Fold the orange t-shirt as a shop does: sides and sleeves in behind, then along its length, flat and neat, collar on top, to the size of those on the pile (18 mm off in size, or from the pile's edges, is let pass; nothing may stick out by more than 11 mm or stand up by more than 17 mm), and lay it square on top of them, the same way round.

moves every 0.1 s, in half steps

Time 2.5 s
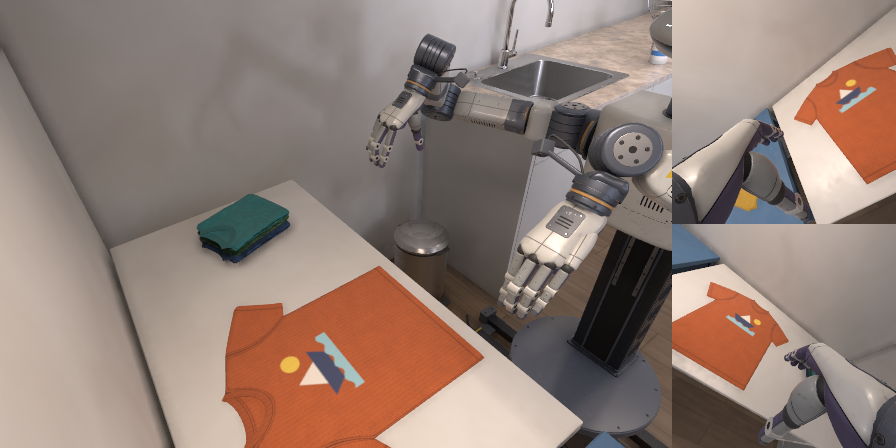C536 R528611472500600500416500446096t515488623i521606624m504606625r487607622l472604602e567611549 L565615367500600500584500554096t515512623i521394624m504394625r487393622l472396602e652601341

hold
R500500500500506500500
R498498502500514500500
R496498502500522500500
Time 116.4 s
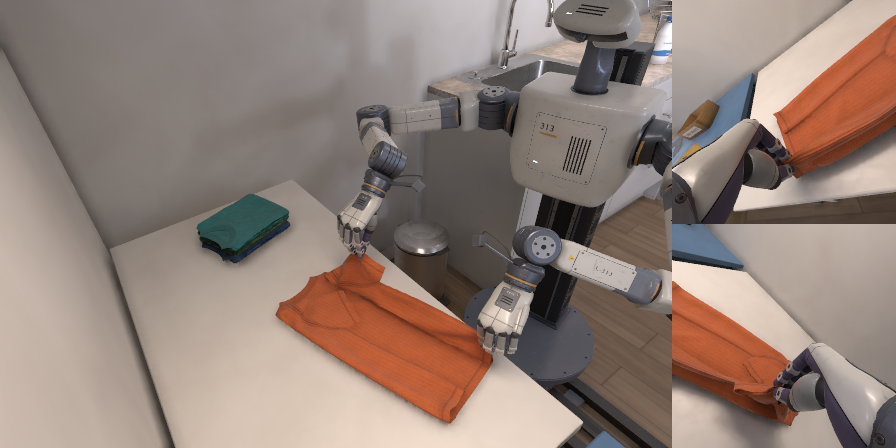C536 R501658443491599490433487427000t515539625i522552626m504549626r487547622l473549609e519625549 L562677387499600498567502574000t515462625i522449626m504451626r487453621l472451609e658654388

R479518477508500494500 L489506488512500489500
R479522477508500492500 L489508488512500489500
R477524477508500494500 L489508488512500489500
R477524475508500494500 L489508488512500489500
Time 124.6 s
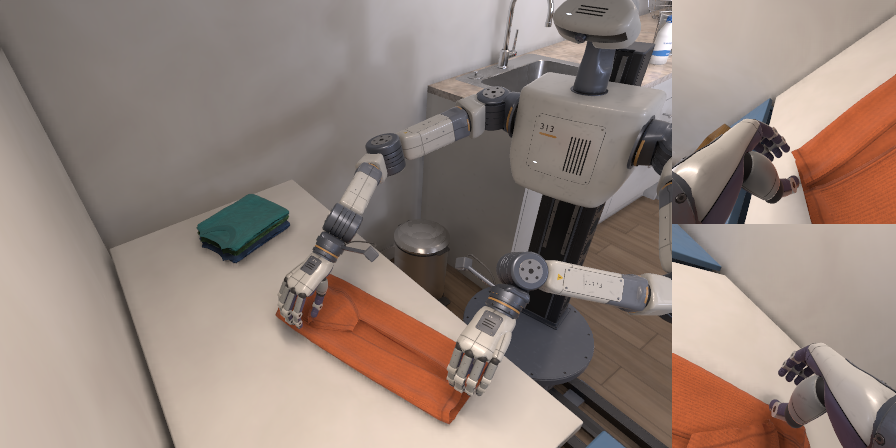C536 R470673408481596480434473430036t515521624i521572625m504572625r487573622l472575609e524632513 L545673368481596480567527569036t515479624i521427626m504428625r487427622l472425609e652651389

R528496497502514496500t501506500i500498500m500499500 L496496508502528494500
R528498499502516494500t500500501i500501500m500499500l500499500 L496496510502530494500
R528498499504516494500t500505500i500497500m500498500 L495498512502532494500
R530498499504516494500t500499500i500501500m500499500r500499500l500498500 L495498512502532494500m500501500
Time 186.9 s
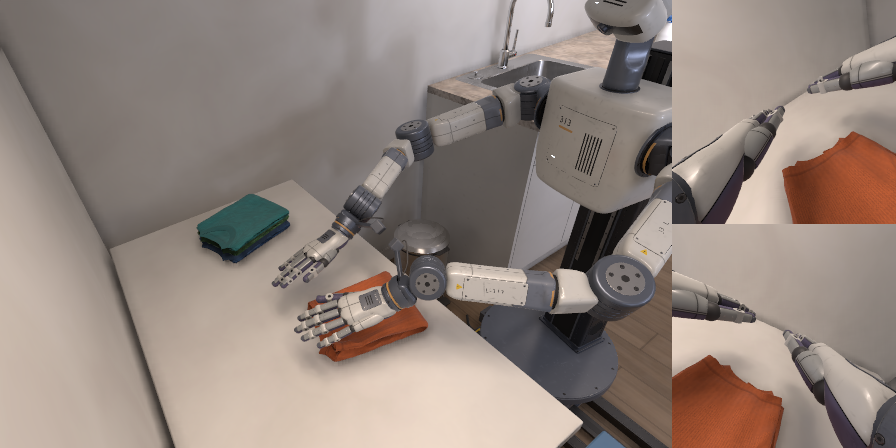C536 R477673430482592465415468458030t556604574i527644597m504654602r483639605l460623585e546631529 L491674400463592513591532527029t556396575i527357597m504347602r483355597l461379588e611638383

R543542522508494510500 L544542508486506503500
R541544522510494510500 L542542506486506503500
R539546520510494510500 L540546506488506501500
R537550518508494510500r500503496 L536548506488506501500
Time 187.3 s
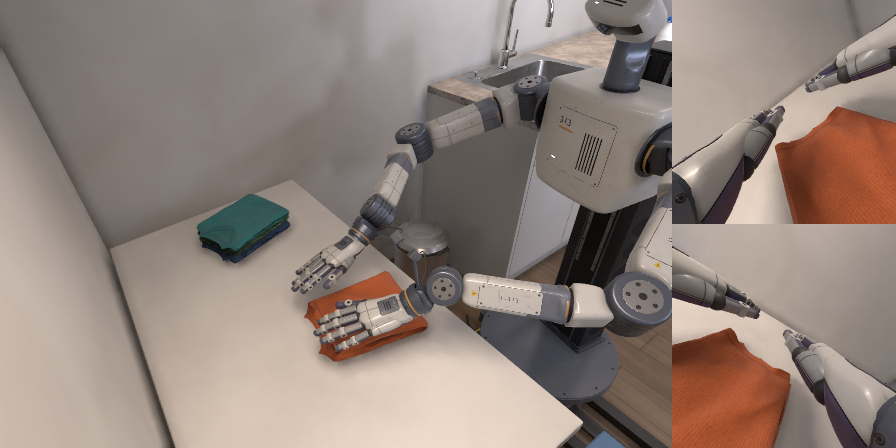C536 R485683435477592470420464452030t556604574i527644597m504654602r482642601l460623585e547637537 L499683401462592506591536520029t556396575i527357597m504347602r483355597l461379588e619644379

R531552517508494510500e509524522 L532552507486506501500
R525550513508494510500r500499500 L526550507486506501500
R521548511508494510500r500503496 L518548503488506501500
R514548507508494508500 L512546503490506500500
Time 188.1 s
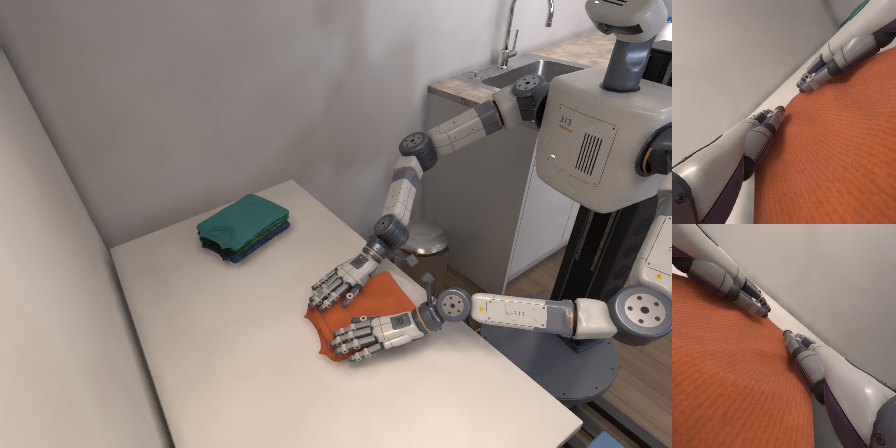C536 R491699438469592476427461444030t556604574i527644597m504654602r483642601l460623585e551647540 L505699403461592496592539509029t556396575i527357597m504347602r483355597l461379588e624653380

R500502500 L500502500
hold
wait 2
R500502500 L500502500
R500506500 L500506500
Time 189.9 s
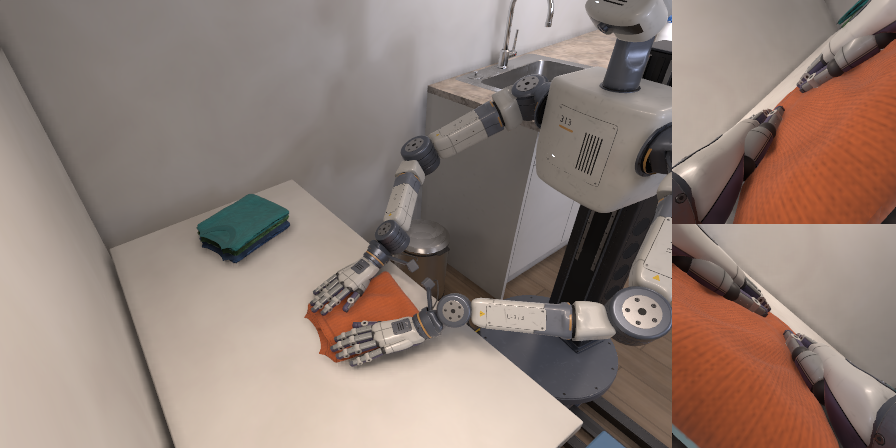C536 R491703438469592476427460444030t555604574i527644597m504654601r482644599l460623585e553650539 L506703403461592497591539510030t555396574i527356596m504346601r483355597l461379588e625656381

Rm501499501r500501496 Li500501501
Rr500501496
Rr500503493
Rr500502497 Lt501500500i500501502
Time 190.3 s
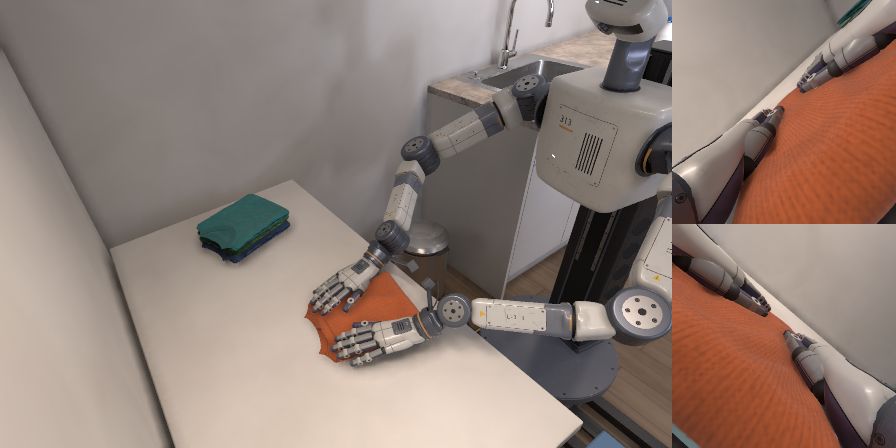C536 R491703438469592476427460444030t555604574i527644597m504654601r482646594l460623585e553650539 L506703403461592497591540510030t555396574i527356596m504346601r483355597l461379588e625656381

Ri499499500r500499503
Rm500498501 Li500502502m500502502
Li500501500
R500504502r500500501 Lt501501501i500501500
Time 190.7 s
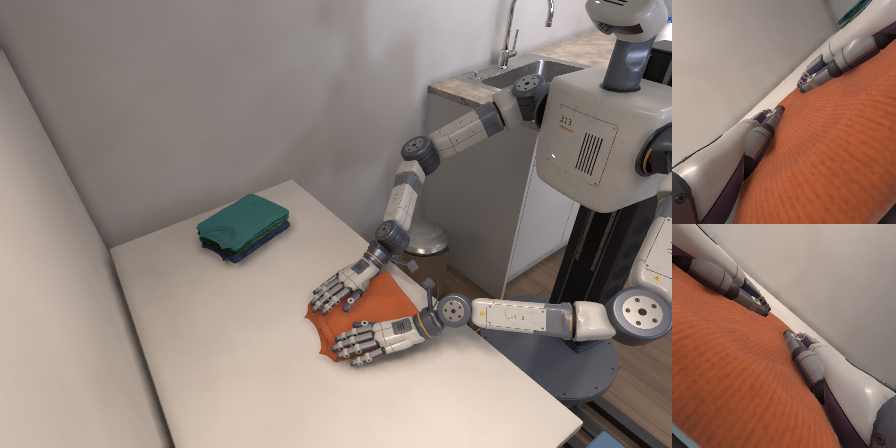C536 R491703438469592476427460444029t555604574i526643596m504653601r482644598l460623585e553650539 L506703403460592497591540510029t556396574i527356596m504347602r483355597l461379588e625656381

Ri500499501 Li500502501
Rm500499502
Lt500500501i499502502
Li499502503
Lt501501501
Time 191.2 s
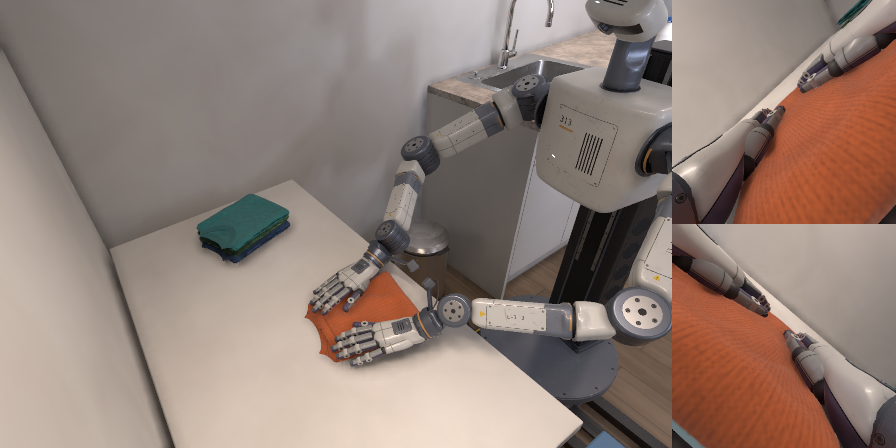C536 R492703438469592476427460444029t555604574i526643596m504653602r482645597l460623585e553650539 L506703403460592497591540510029t556396574i526357597m504347602r483355597l461379588e625656381

hold
Lt500500501i500501502
hold
Lt501500500
Ri501500501 Lt499499500
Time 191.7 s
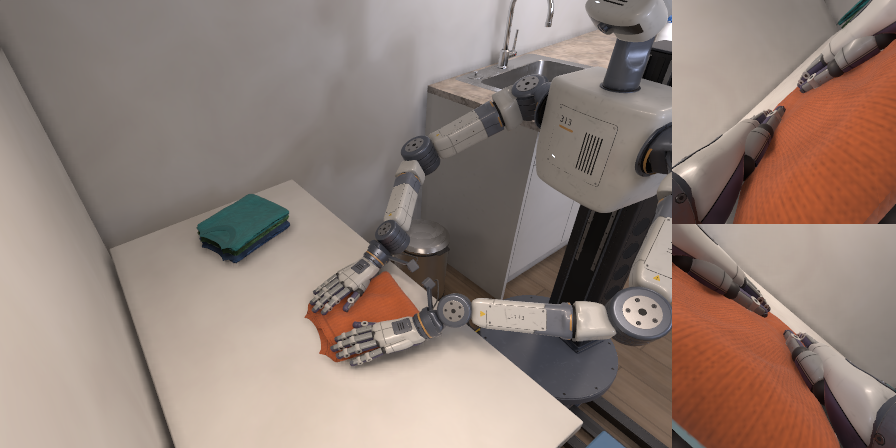C536 R492703438469592476427460444029t555604574i526643596m504653602r482645597l460623585e553650539 L506703403460592497591540510030t556396575i527357597m504347602r483355597l461379588e625656381

Lt500500499
R504506502502498500500 L506506502t501500500
R508506504m500499502 L512506503498498498500m500501501l500501501
R512506505502496498500i500499501 L516506505500496498500t498500501l499498497
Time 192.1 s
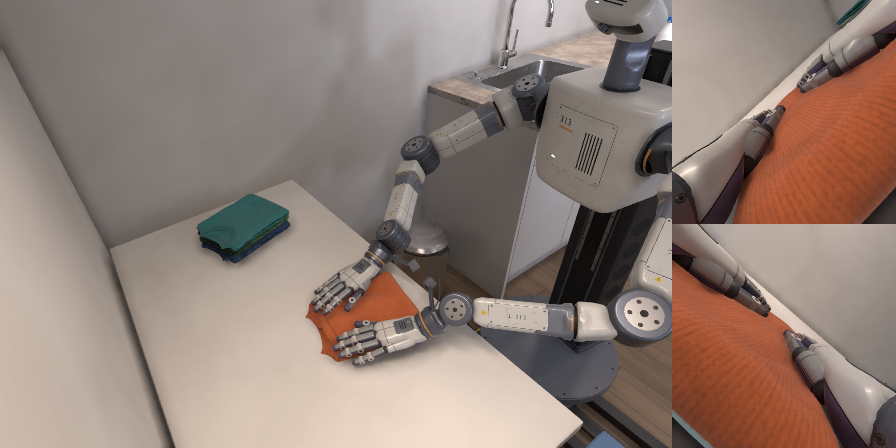C536 R492703438469592476428460444030t555604574i527644596m504654602r482645597l460623585e553650540 L507703403460592496591540510029t557396574i527356597m504347602r483355597l461380589e626657381

R516506507502496498500 L520506509500496498500
R518506509502494500500 L524506509500496498500
R520506509502494500500t500499501m500499501 L527504511500494498500
R520506509500494498500i500499502m500499500 L527506511500494498500
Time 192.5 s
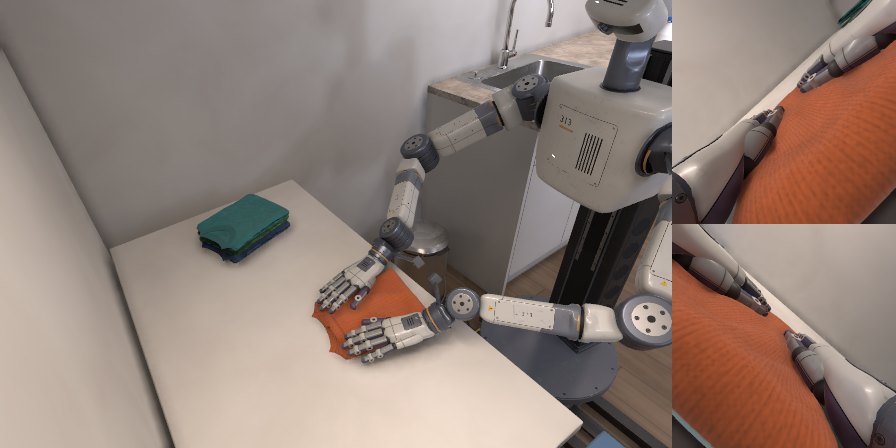C536 R496703440470592475430460441030t554604574i527644597m504654602r482645597l460623585e553650543 L512703405461592495591540514029t555396574i526356597m504347602r483355597l460379588e630659381

R522506509500494498500t499500501 L529506511500494498500m501501501
R523506511502494500500m500498502 L531504511500494498500i501502501
R525504511502494500500t499500500 L531504513500494498500
R525506511502494500500t499500500i500499501 L531506513498494498500t501500500
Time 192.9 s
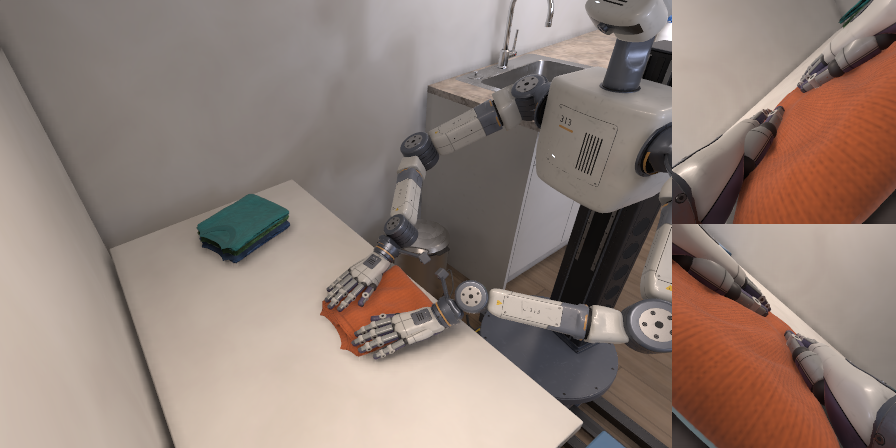C536 R501703442471592473432460438029t553605574i527643597m504653602r482645597l460623585e554651547 L518703408461592493590540517029t555396574i527357597m505347602r483355597l460379588e634662380

R525506511502494498500t499500500 L533504515498494498500
R525506511502492498500i500500499 L533504515500494498500
R525506511502492500500t499500501i500499500 L533504513500494500500i500501502m500501500
R525506511502494500500 L531504513500494500500m499501500
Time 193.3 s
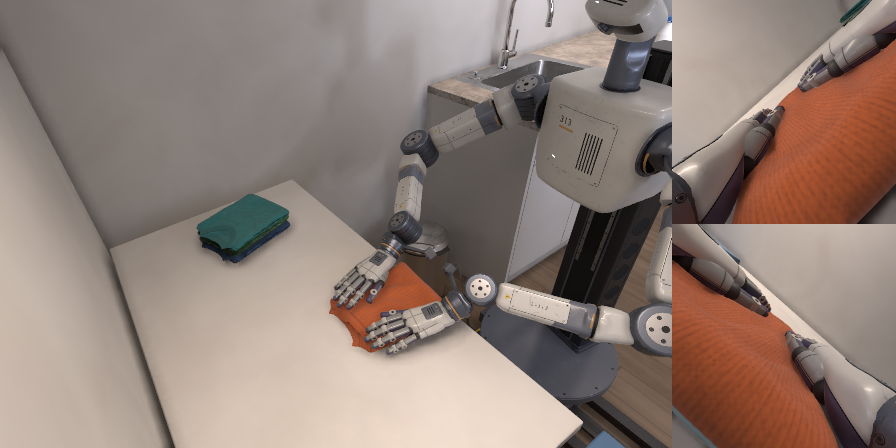C536 R506703444472592472435460435028t552605574i526642599m504653602r482645597l460623585e554651552 L524703410461592491589540521029t556396574i527357597m505347602r483355597l460379588e638665380

R522506509502494498500m501498502 L531504513500494498500i499501502
R520506509502494498500t499500500i501499499 L529504511500494498500m499500501
R520506509502494498500i501500498 L527504511m500501502
R520508509i501500498 L524504509500496498500m500500501
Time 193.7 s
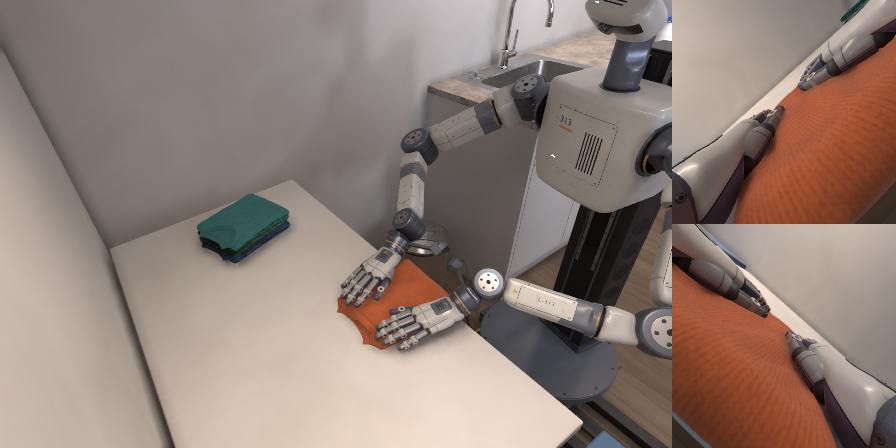C536 R510703445473592471437460433027t551605574i526642599m505653603r482645597l460623585e555651555 L530703413461592490589540524029t556396574i526356597m504347602r483355597l460379588e642668381

R518506507502496500500i501500497m500499501 L520504509500496498500l500501501
R514506507502496500500i501501495 L518504507500496498500l500498497
R512506505502496498500t499500500i502504492m500500501 L516504507500496500500
Ri501503494
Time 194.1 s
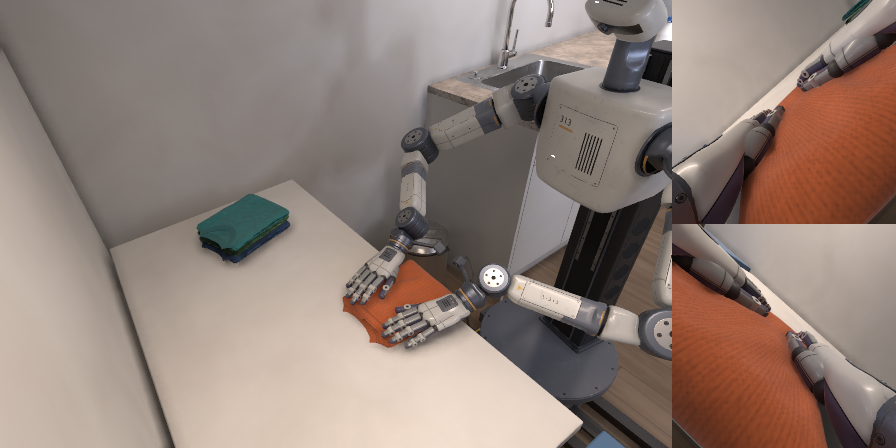C536 R513703446474592470439461432029t551605574i527645592m504654601r482645597l460623585e555651557 L533703414462592489588540527029t556396574i527356597m504346602r483355597l461380589e644669381

R502504502i501502498
Rt499501500i499498504m501500500 Li500502501m500501501
Rm501500499 Lt500501501
Ri499498504r500499500
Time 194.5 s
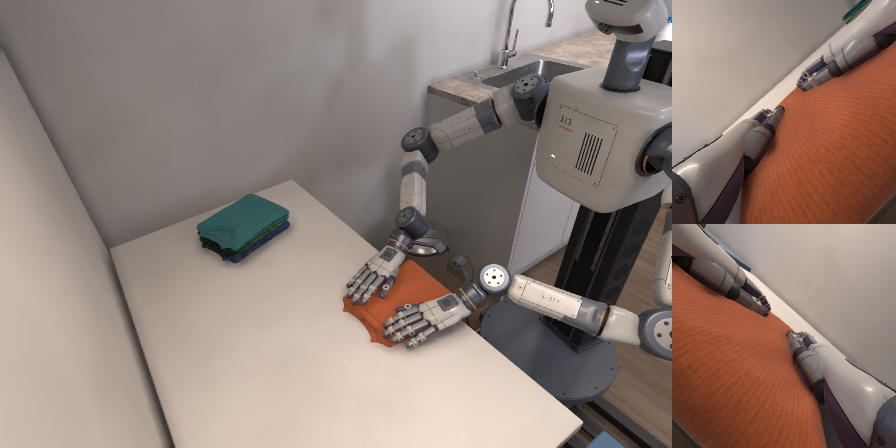C536 R513703446474592470439461431028t550606574i527644595m504654602r482645597l460623585e555651557 L533703414462592489588540527029t555396574i526357597m504347602r483355597l461379588e644669381

Rt501499501i500498504m500500499
Ri500499502 Li500501502
hold
Rm501501497
Rm501501497
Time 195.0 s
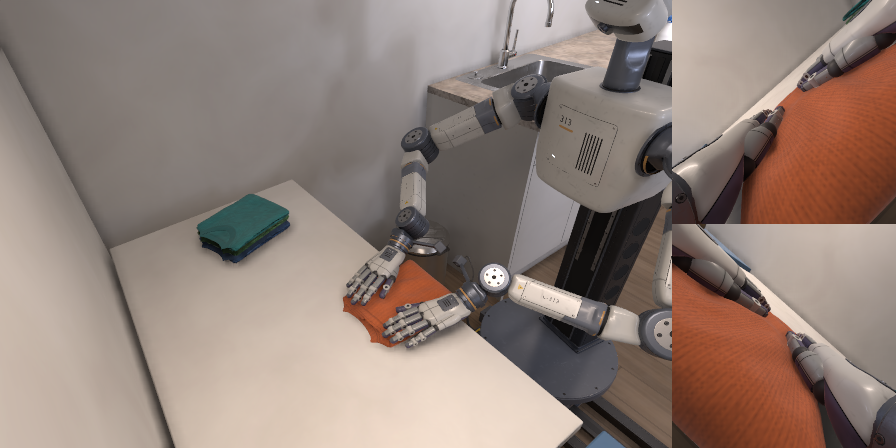C536 R513703446474592470439460431028t551605574i527644596m504653603r482645597l460623585e555651557 L533703414461592489588540527029t555396575i526357597m504347602r483355597l461379588e644669381

R500500502m501502495 L500500500i501501501
R500486502m501503494e498480500 L500486500e498480498
R500466500i499500501m501504492e498462500 L500466500t500499500e498462498
R498448500m500500501e498448500 L500448500e498450498
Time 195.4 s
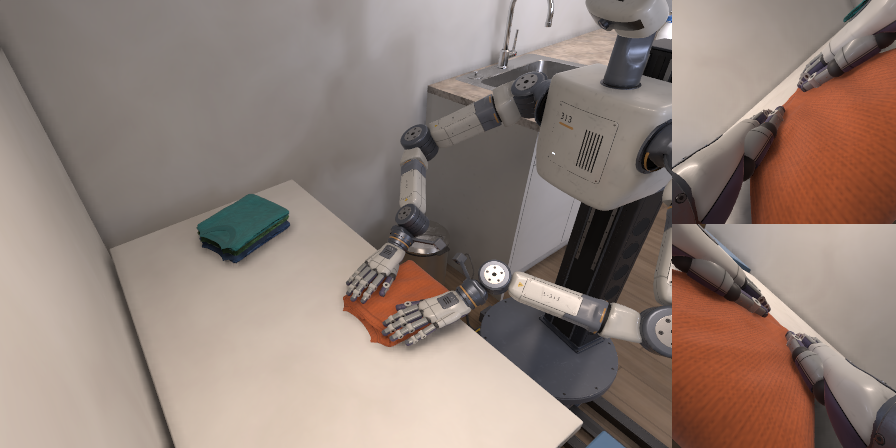C536 R513700446474592471439461431030t551605575i527644597m505656597r482644597l460623585e555647558 L533700414462592489588540527029t556397575i527358598m504347602r483355597l461379588e644666381

R500446500t503500500m499498504e498450500 L502446500i500499499e498452498
R500450500t504499500i500499500m499498504e498452502 L500450500t501500500i499499499m500499499e500454498
R500458500m499497503e500456500 L500456500t500500499e500456500
R500458500e500456500 L498456500t501500500e500456500
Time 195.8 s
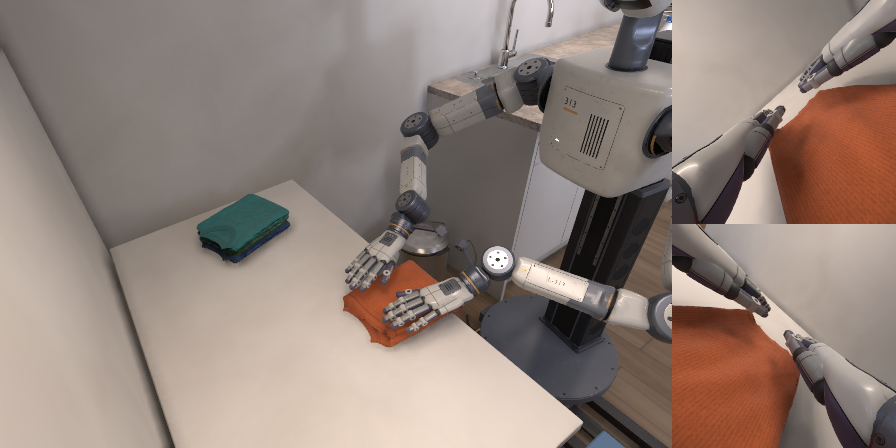C536 R513690446474592471439461431029t555604575i526642599m504655600r482644597l460623585e555637558 L533689414462592489588540527030t557397574i527357597m504346602r483355597l461379588e644656381

R500460500i500499500e502458500 L500460500e500458502
R500472500i501503496e504466498 L500474500e502464504
hold
Ri501504495 Lt498499500l500501501
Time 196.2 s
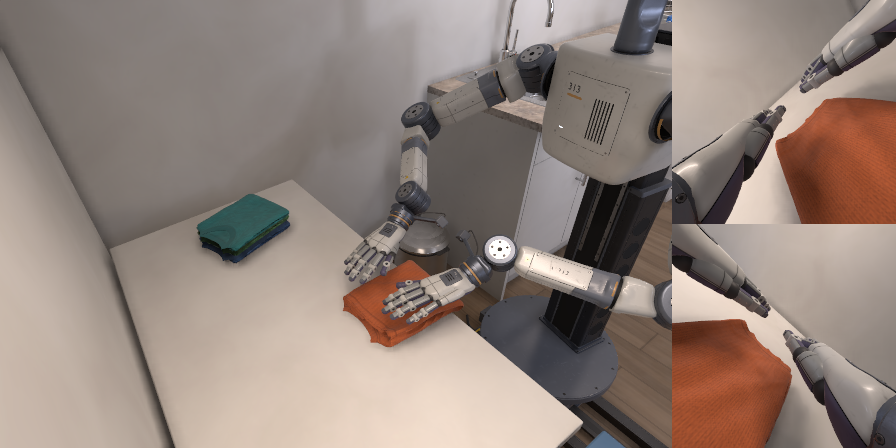C536 R513683447474592471439461431028t555604575i526640601m504653602r482644597l460623585e555631557 L533683414462592489588540527030t557397574i526357597m504346601r483355597l461379588e644649381

Ll499498497
hold
Ri500499500 Lt501500500
Ri500503496
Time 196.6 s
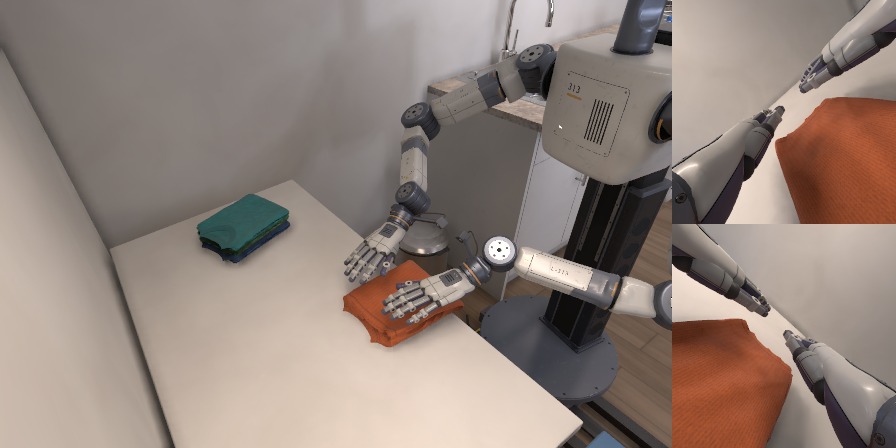C536 R513684446474592471439461431027t555604575i526640601m504653602r482644597l460623585e555631557 L533684414462592489588540527029t556396574i526357597m504346602r483355597l460380588e644649381

R508498506498500500500 L508496504500500502500
R517496511494500500500 L516494509502500504500t499500500
R527492517490500502500 L527492517504498508500
R531488521488502503500 L533490521505498512500
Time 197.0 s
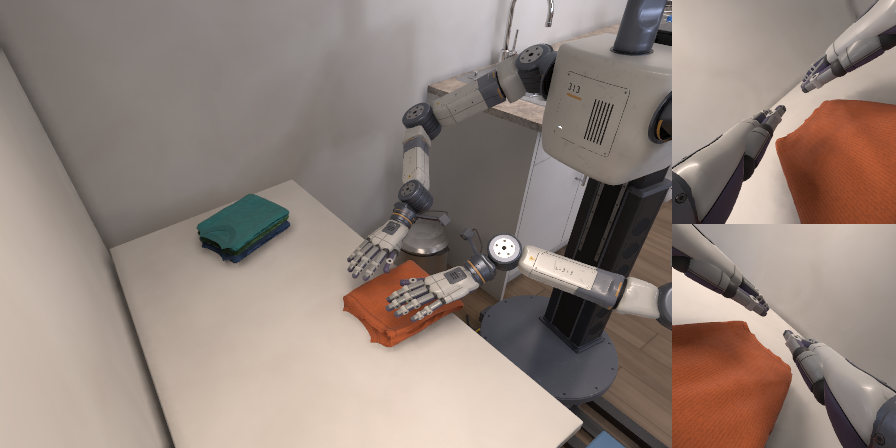C536 R516683448474591467439458433028t555604575i526641601m504653602r482644597l460623585e557633561 L536683416459591490587542528030t557397574i526357597m504346602r483355597l460379588e647650381

R539490524486502501500i500499500 L539490524505498514500
R541490528484502501500i500503496 L543490526505498514500t499499500
R547492530484502501500e536524546 L547492528505498514500t501500500
R550492532484502503500e540524546 L549492530505498516500t501500500
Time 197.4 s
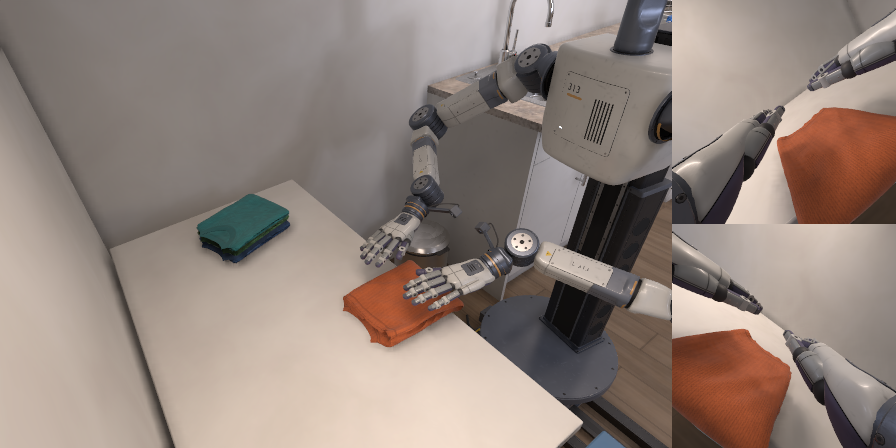C536 R524681454472587458438451439027t555604575i526640601m504653602r482644597l460623585e564638570 L545680421451587492581549531029t556396574i526357597m504346601r483355597l460379588e656655382

R550494532482502503500e546526546 L549494530507498516500
R552496534482502501500i500499500 L552496532507498516500t501500500e549516510
R552498534482502501500i501503496 L554500534507498518500e549516512
R552502532482502501500 L552502532507498518500e551516516
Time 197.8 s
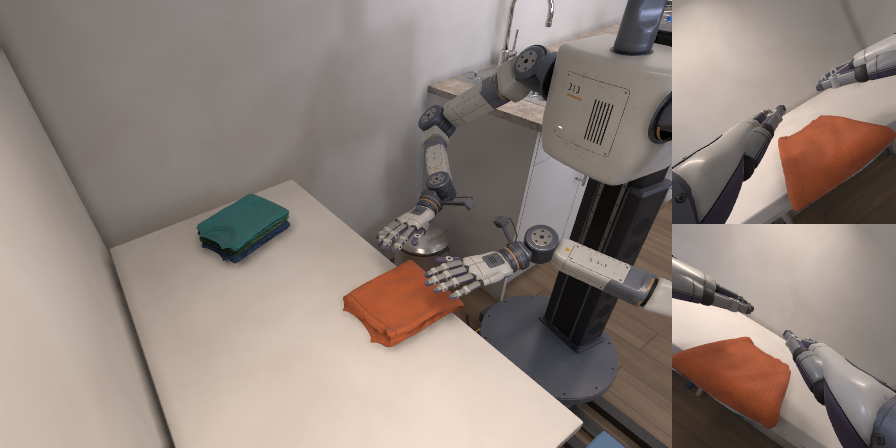C536 R535679460471580448438443446027t555604575i526639602m504653602r482644597l460623585e575643580 L555679428440580495574557534030t558397574i526357597m504346601r483355597l460379588e666658385

R547506530482502501500 L549506530507498516500t499500500e549516520
R545510528484502501500 L547508528505498514500e547514520
R541514526486502503500 L543512526505498514500e541512518
R537514524486502503500i500499500 L537514522505498512500
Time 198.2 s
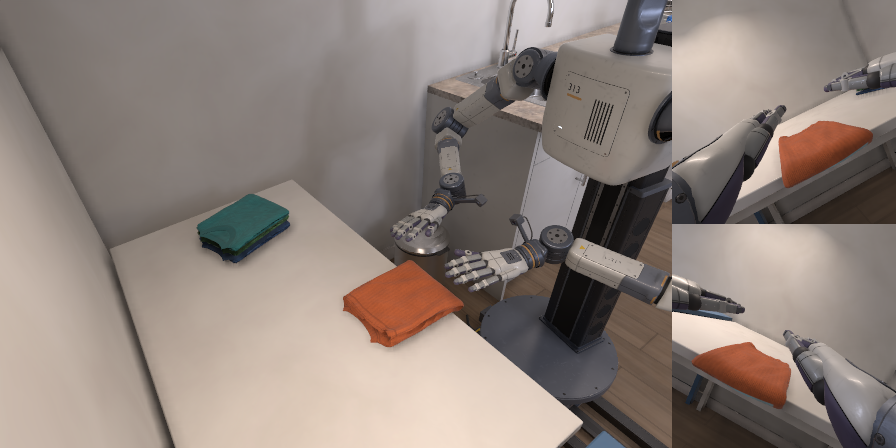C536 R544681466469574440438436454028t555604575i527641600m504653602r482644597l460623585e587649587 L564680434432573497567564538030t558397574i526357597m504346601r483355597l460379588e676661388

R531514521488502501500i500503496 L531516519504498510500t497499500
R525512515490502500500i500503496 L525514515504498508500t499499500
R514508507 L514508509l500501501
R504506504498500500500 L504504504500500502500l500498497
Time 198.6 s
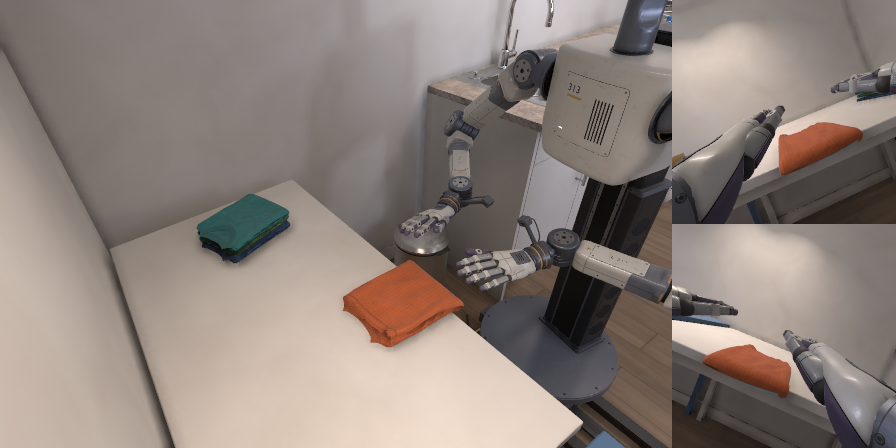C536 R549683469468569435438433460028t555604575i526640601m504653602r482644597l460623585e597652590 L569682437428569498563566540029t556396574i526357597m504346601r483355597l460380588e681662391

hold
hold
hold
Lt502501501i500500501l500500499
Lt515514508i499507508m500505505r500502502
